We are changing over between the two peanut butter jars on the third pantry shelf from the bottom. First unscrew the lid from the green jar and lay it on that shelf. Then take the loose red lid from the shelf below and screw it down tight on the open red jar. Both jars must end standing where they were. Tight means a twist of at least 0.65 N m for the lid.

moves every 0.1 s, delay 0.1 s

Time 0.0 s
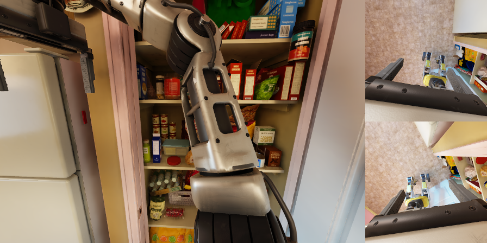C512 R441503304500600499535500594110e505482309 L402502200500600500535500594110e447482155

hold
R499501501500499501500 L502503503501500499500
R498502502500497503500 L505509507503500497500e492505494
R497504505500494506500e507507515 L510519515505499493500e484512487
R495507507500490510500e510512524 L515529524508499490500e476519484
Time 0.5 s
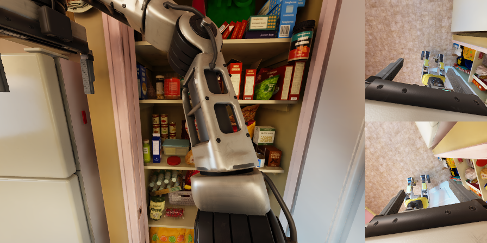C512 R441503305497600500532501595110e505482309 L404505202503600503535496594110e446483154

R493508509500488512500e511516529 L519536530510499488500e472524483
R493507509500487513500e510520530 L520538532511499487500e475524485
R493506507500487514500e509522530 L521538532512499486500e481520489
R494505506500487514500e507524528 L521538533512499486500e484517492
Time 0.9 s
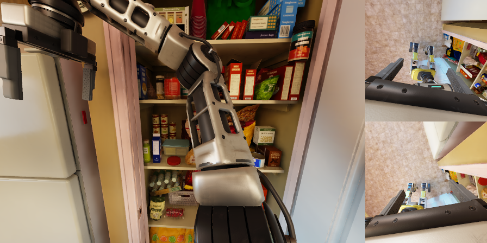C512 R438506308479598497514506599110e509489321 L412521215521596518531477592110e435492147

R495503505500487514500e506525526 L521536533512498486500e485516495
R496502503500487514500e504526524 L520532531511499485500e484516499
R497501502500487514500e506524521 L517523528510500484500e483515504
R498500501499487513500 L514512525508500483500e484513508
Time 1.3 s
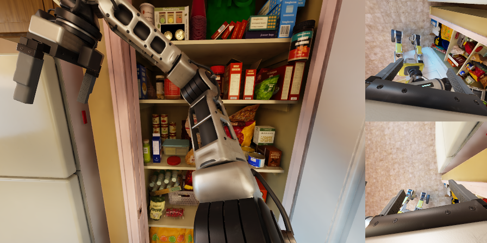C512 R436508310460591491493506600110e512500332 L421535229540585533522456587110e428499145

R499499500499487513500e507522516 L513505523507501483500
R500498499500487514500 L512501521507501482500
R500498499500489512500e505521513 L510499518506501484500
R501497498500491509500e495522512 L508498515504501487500
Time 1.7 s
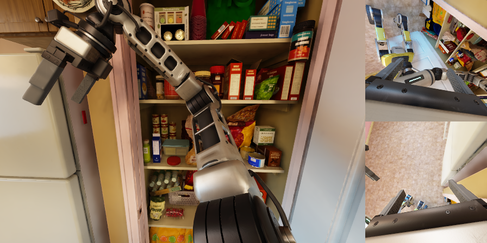C512 R436507310445581482473503596110e516509339 L426537238561568540510443582110e421505149

R502497498500492508500e485527512 L506498512503501489500
R502498499500492508500e479530511 L506499512504501489500
R503497498500493507500e474530509 L507498514505501487500
R503496498500493507500e471529506 L508498515505501486500
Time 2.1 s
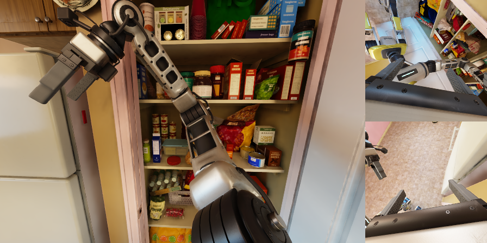C512 R436506309438574475461499592110e511520344 L429536244572554543501437578110e417509153

R502498499499495505500e480521503 L506499511503501490500
hold
hold
hold
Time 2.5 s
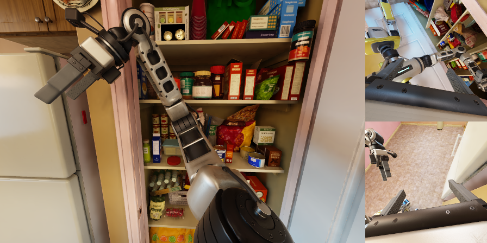C512 R437505309435570471456497590110e503529346 L431536248579544544494435576110e414513156

L500500500
hold
R502500501500501501500 L502499503501500497500
R506502503501503502500 L505497510503501490500
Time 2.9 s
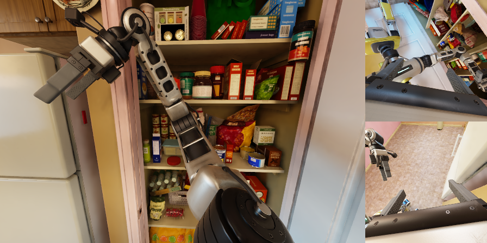C512 R437505309435570471456497590110e503529346 L431536248579543544494435576110e414513156

R513505507501506504500 L508496516505502484500
R521509512501510507500 L509494518505502482500
R529511516501513509500 L509493517505502482500
R533511518501515510500 L509493516505502482500e491518516
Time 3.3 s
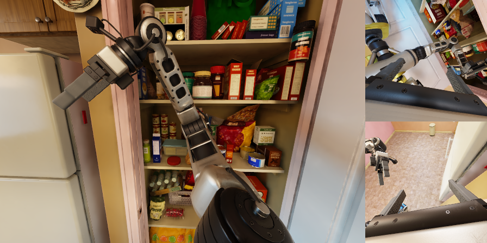C512 R444508313427565480468493594110e511532348 L435534254587521544481433572110e410519161

R533511519501515511500 L507493516506502482500e492519516
R533512518501515511500 L507493516506502482500e493519517
R534511518501515510500 L507492516505502482500e493523517
R534510518501515510500 L507492516505502482500e494523518
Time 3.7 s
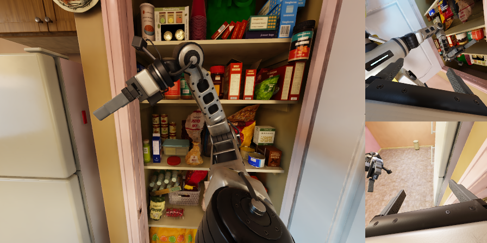C512 R458513320414552499492488599110e537541347 L438531261591493541465435567110e407527168

R533508518502516510500 L506493515505502482500e495524519
R530502519502517509500 L506493515505502482500e497523518
R527495520501517507500 L506493515506502482500e498526519
R524490521501517506500 L506494515506502482500e499527521
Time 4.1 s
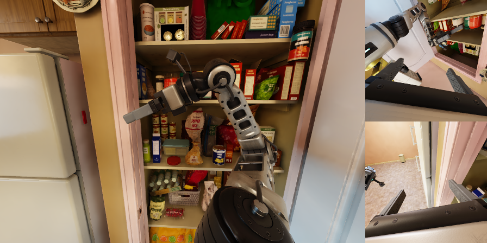C512 R472515329411539522518486597110e560549337 L441527268587466536450441564110e405537176

R523488521502518505500e509501493 L506494514505502481500e501525520
R524487520502518505500e508500494 L505494513505502481500
R524487520502518505500e506500496 L504494514505502482500
R524487520502518506500 L505493514506503483500
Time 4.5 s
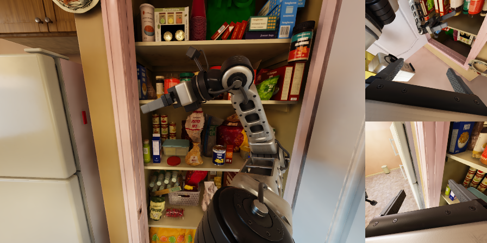C512 R483510337417531546544486589110e566551332 L443525274575441530437452561110e405549185

R524487520502518506500 L505494514506503482500
R524486521502518505500 L504495513505502482500
R523485520502518505500 L504495513505502482500
R521484520502518505500 L504495513506502482500e515521525
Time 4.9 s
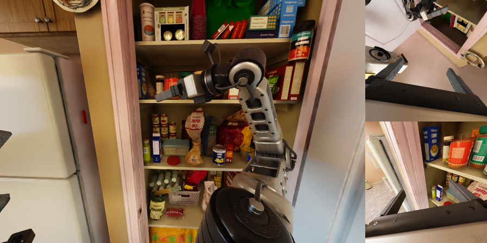C512 R493504346430523568567488573110e568550330 L445522280557421522428465560110e409560195

R519482521502518505500e495487503 L505496514506502482500
R517481521502519504500e499482500 L504496513506501482500
R516481520502519504500e507478492 L503496513506501482500
R517480520502518504500e507477490 L504496513506502482500
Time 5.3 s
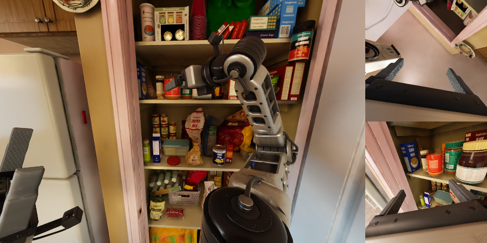C512 R501496355451517585586492551110e568544330 L447520286534407512422480560110e416569206

R517479520502518504500 L505497513506502483500
R517480520502518504500 L503498513505501483500
R516480519502518504500 L502498511505501484500
R517481518502517504500 L503498508504501489500
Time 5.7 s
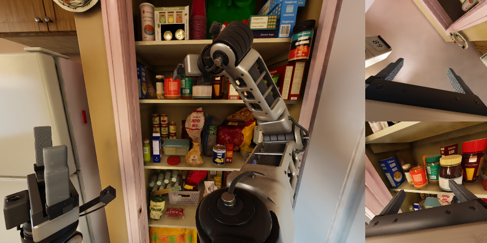C512 R508487364475512596596496526110e570534327 L448519291509400503420495560110e428576218

R514484515502515503500 L502499505502501493500
R509489510502511502500
R505494505501506501500
R503497502
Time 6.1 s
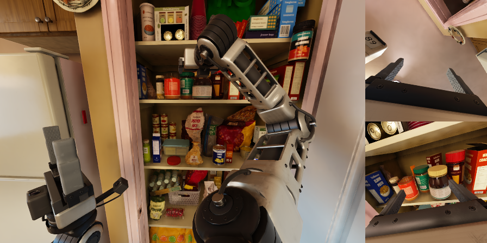C512 R514481370494509599600500506110e570525324 L449518293500400500421500561110e434579223

hold
hold
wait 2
R503500506501500500477
R507499513501499500500
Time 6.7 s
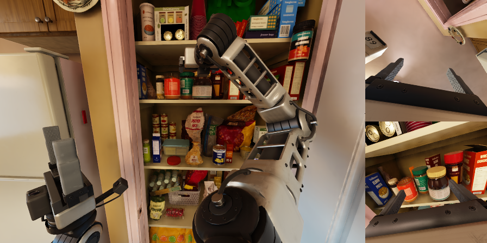C512 R514480370494509599600500506110e570524323 L449518293500400500421500561110e434579223

R513498523501498500500e501518507
R517497532502497500500
R517498536502497500500
R515498535502498500500
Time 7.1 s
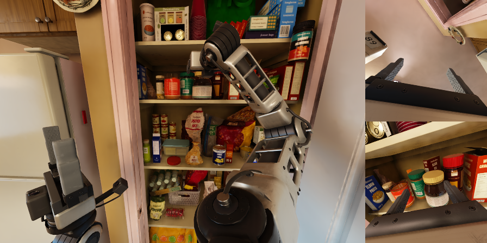C512 R519480379491507599600500509087e570531325 L449519293500400500421500561110e434579223

R508498532 L500500500
R502499528
R499500521e493503508
R499500514e495503506
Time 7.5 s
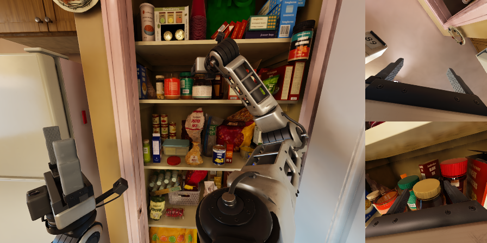C512 R523479394489505599599500511087e570534327 L449519293500400500421500561110e434579223

R499500508
hold
hold
R500500499500499500460
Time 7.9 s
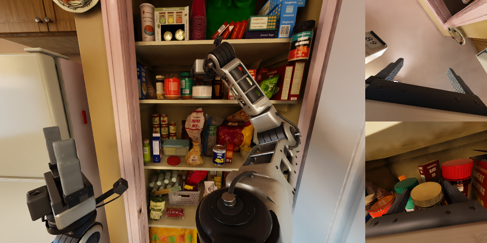C512 R523479398490505599599500510087e568535329 L449519293500400500421500561110e434579223

R500500500500500500460
R500500500500500500460
R499500500500500500490
R500500500500500500490
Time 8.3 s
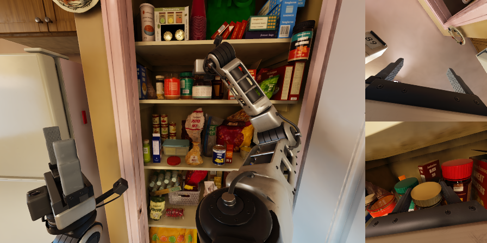C512 R523479398489505599599500511069e568535329 L449519293500400500421500561110e434579223

R500500500500500500490
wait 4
R500498499
R500495499
R504492496
R509490491
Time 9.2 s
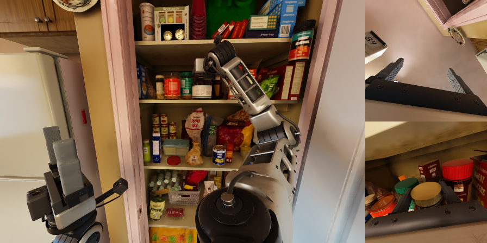C512 R522479397489506599599500511069e568534328 L449519293500400500421500561110e434579222

R516493488
R519496488
R516501491
R511504494e505510497
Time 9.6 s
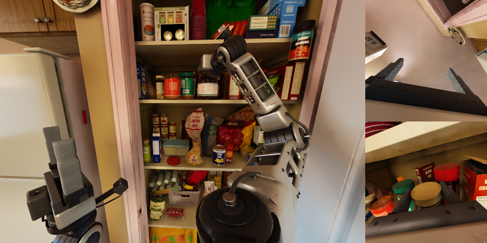C512 R529477393489506599599500511069e571534326 L449519293500400500421500561110e434579223

R505506498
R501504499
R500501499
R500501499500500500514
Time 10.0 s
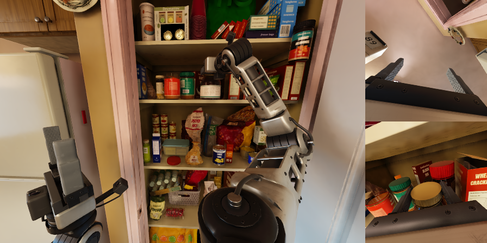C512 R531479392489505599599500511069e573538324 L449519293500400500421500561110e434579223

hold
hold
hold
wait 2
R500496496
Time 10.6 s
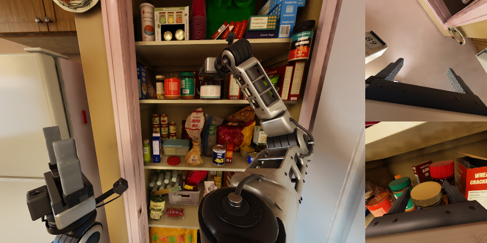C512 R531479392489505599599500511083e573538325 L449519293500400500421500561110e434579223

R501492490
R502489479
R502488470
R493491470
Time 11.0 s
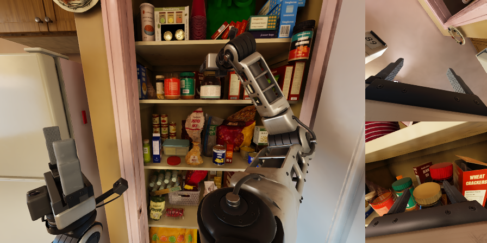C512 R532476388489505599599500511083e573536323 L449519293500400500421500561110e434579223

R483496477499501500507e497487500
R470499493
R462500507499501500500
R461501516
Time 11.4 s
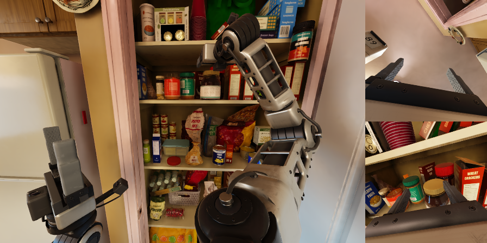C512 R525474378490506599600500510083e572530323 L449519293500400500421500561110e434579223

R466500519
R473500517
R481500512
R490499506
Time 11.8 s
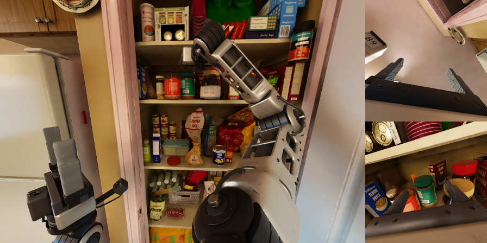C512 R510475385491507599600500509090e566522326 L449519293500400500421500561110e434579223

hold
hold
hold
R500500506500501500500
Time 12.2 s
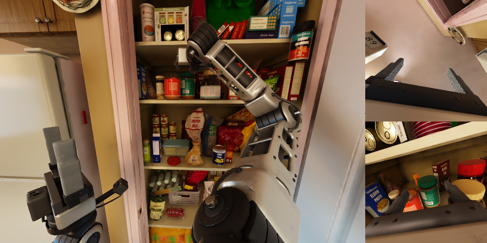C512 R508474387491507599600500509090e564521327 L449519293500400500421500561110e434579223

R499501513500502500500
R497501523500503500500e491499507
R496501531500504500500
R496503534500503500500
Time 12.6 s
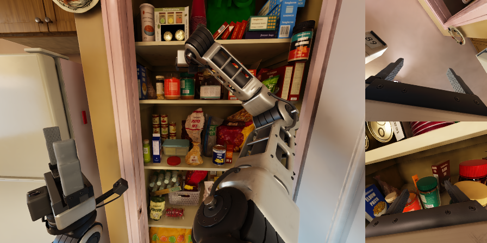C512 R507474393494507600600500506090e562520328 L449519293500400500421500561110e434579223

R497504531500503500500
R499505526
R499505520
R500504513
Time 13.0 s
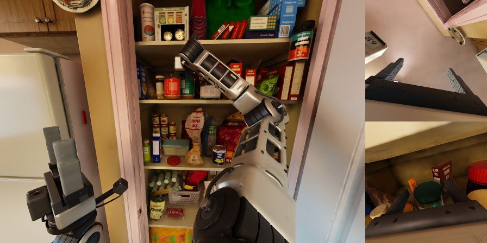C512 R506476406498507600600500502090e558519331 L449519293500400500421500561110e434579223

R500502507
R500501502
hold
R500500500
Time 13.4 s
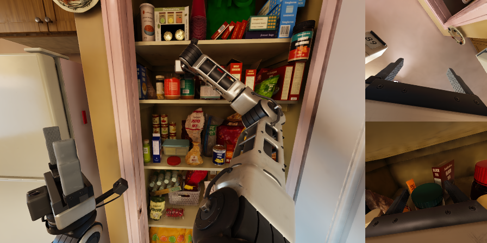C512 R506477410498507600600500502090e557520332 L449519293500400500421500561110e434579223

R500500500500500500460
R500500500500500500460
R500500500500500500460
R500500500500500500490
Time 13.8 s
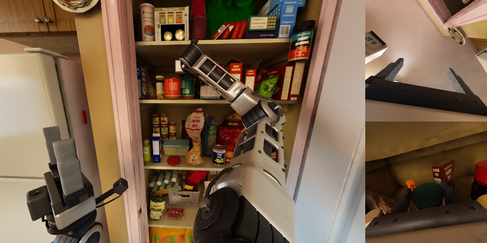C512 R506477410498507600600500502073e557520332 L449519293500400500421500561110e434579223

R500500500500500500490
R500500500500500500490
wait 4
R500498500 L500497500500500500493
R500495499500501500500 L500494500
R503492493501503500500 L500492500
R506490486501505500500 L500492499
R508493476501505500500e504495494
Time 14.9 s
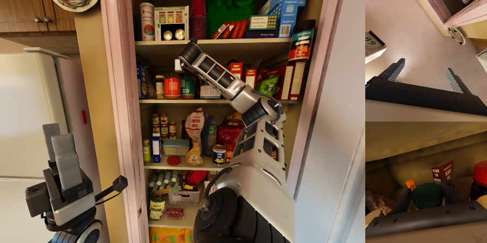C512 R506476409500507600600500500073e557518331 L449517293500400501421500561103e434578223

R507496467500504500500e507498494 L500498499
R503497459500501501500
R500497452501498501500
R498498449501496500500
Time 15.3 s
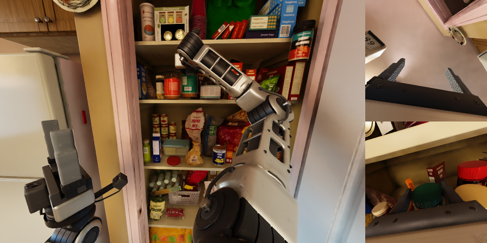C512 R508475396505508600600500495073e560516328 L449515293500400500421500561103e433577223

R495499448500494500500e510499490
R488499449500491500500e506498493
R480500452500488500500
R472500454501485500500
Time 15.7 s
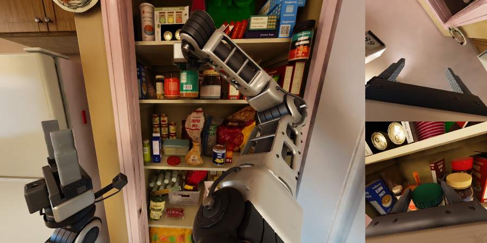C512 R506474374496508600600500504073e564516324 L449515293500400500421500561103e433577223

R466501455501483500500
R464502456501482500500
R463502456500481500500
R463501455500481500500
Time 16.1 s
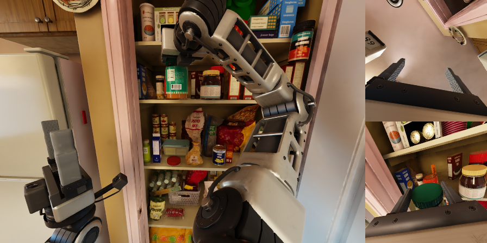C512 R493476355473507596596500527073e564512322 L449515293500400500421500561103e433577223

R463501454500481500500
R463501454501481500500e492488497
R464501454501481500500 L500500500
R464501454500481500500
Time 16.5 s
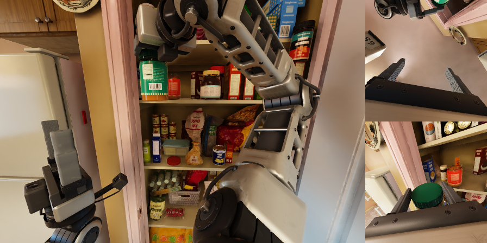C512 R477477335448507585585500552073e562506319 L449515293500400500421500561103e433577223

R464501453500481501500
R465501453500481501500
R465502453500481500500
R466501453500481500500
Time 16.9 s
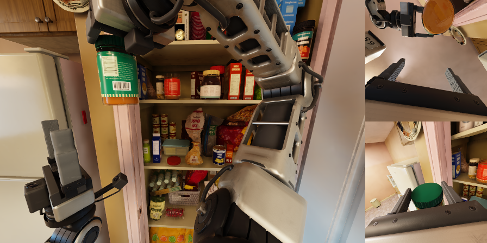C512 R462478315427507568568500573073e558500316 L449515293500400500421500561103e434577223

R467500455500482501500
R474500465500485501500
R483500476500489500500
R492499487
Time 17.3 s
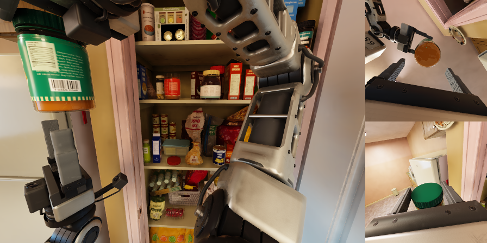C512 R449479298413507548548500587073e553494313 L449515293500400500421500561103e434577223

R497498495500498501500
hold
hold
hold
